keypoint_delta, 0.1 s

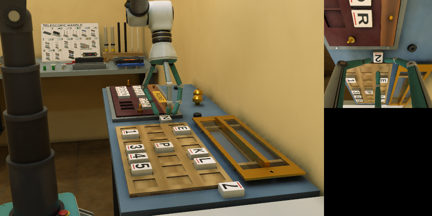R 12 320 1021, 6 95 -30, 94 -15 -30, 45, tips 0 -29 199, 25 15 200, -25 14 199. Base. Camera 360, 0 29 96, 100 0 0

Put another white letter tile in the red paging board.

R500511502496501502505500500t500501500i500499499m500500500 B500500500
